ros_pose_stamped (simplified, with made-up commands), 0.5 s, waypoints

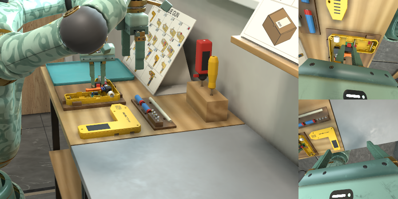R 440 -263 261, 0 1 -100, 0 -100 -1, 110. L 428 95 82, 0 2 -100, -99 12 0, 21. Base. Camera 95 -1418 616, 30 88 -36, 95 -32 2
right_pose: {position: {x: 0.4404, y: -0.2629, z: 0.2611}, orientation: {x: -1.000, y: -0.001, z: -0.001, w: 0.003}}
right_gripper: {position: 0.1100}
left_pose: {position: {x: 0.4275, y: 0.0948, z: 0.0815}, orientation: {x: -0.663, y: 0.748, z: 0.004, w: 0.007}}
left_gripper: {position: 0.0214}
base: {forward: 0.0000, left: 0.0000, turn_left: 0.000}

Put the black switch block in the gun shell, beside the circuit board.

right_pose: {position: {x: 0.4405, y: -0.2624, z: 0.2611}, orientation: {x: -1.000, y: -0.001, z: -0.001, w: 0.003}}
left_pose: {position: {x: 0.4224, y: 0.0812, z: 0.0598}, orientation: {x: -0.703, y: 0.711, z: 0.002, w: 0.002}}
left_gripper: {position: 0.0194}
base: {forward: 0.0003, left: -0.0001, turn_left: 0.000}
